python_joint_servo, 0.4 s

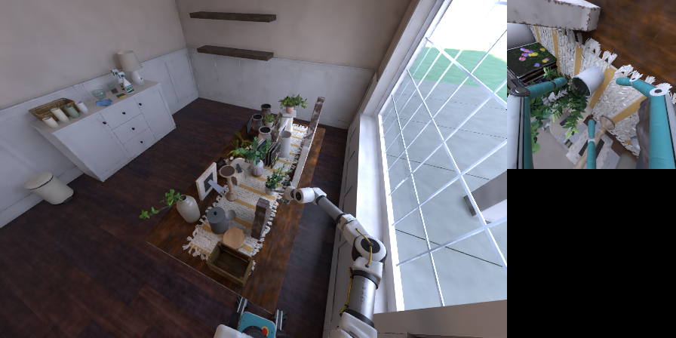R joints 90 23 -107 61 -70 29 43, 797 58 906, 48 51 -71, -87 34 -35, 113, tips 0 -63 200, 54 31 200, -55 32 199. Torso joints 338. Base. Camera 95 16 1863, 65 20 -73, 29 -96 0
arm.servo_j([1.577, 0.399, -1.873, 1.068, -1.228, 0.511, 0.745])
arm.gripper.move(0.113)
arm.move_thumb(0.000, -0.063, 0.200)
arm.move_index(0.054, 0.031, 0.200)
arm.move_middle(-0.055, 0.032, 0.199)
torso.move(0.338)
base.move(0.000, 0.000, 0.000)

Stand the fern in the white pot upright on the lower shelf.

arm.servo_j([1.412, 0.201, -1.774, 0.712, -1.125, 0.529, 0.497])
arm.gripper.move(0.114)
arm.move_index(0.055, 0.031, 0.200)
